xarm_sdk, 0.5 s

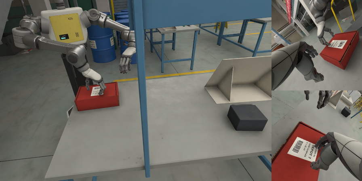R 729 15 915, -18 -22 -96, 47 84 -28, 57, tips 13 14 134, 25 87 136, 7 88 135, -11 87 131. L 699 243 972, 17 -20 -97, -63 73 -26, 75, tips 11 -5 134, 25 -96 135, 6 -96 135, -11 -97 132. Base. Camera 1591 -94 1409, -77 34 -54, 45 89 -8
right.set_servo_cartesian([729.2, 14.7, 914.6, -163.7, -2.5, 149.8])
right.set_gripper_position(467)
right.move_thumb(12.6, 14.3, 134.0)
right.move_index(25.0, 87.2, 135.7)
right.move_middle(6.9, 87.8, 135.4)
right.move_ring(-10.9, 87.3, 131.3)
left.set_servo_cartesian([698.7, 243.3, 971.7, -165.0, 0.0, -139.5])
left.set_gripper_position(612)
left.move_thumb(11.2, -5.3, 134.1)
left.move_index(24.9, -96.2, 135.2)
left.move_middle(6.3, -96.0, 135.2)
left.move_ring(-11.4, -96.5, 131.7)
base.move(0.0, 0.0, 0.0)

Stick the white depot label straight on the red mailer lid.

right.set_servo_cartesian([684.1, 29.6, 896.1, -163.9, -1.8, 149.9])
right.move_thumb(12.5, 14.4, 134.0)
right.move_index(25.0, 87.0, 135.6)
right.move_middle(7.0, 87.5, 135.4)
left.set_servo_cartesian([697.5, 243.2, 972.2, -164.9, 0.0, -139.5])
left.move_thumb(11.1, -6.2, 133.3)
left.move_index(24.9, -95.9, 135.1)
left.move_middle(6.3, -95.6, 135.2)
left.move_ring(-11.4, -96.7, 131.7)
base.move(0.0, -0.1, 0.0)
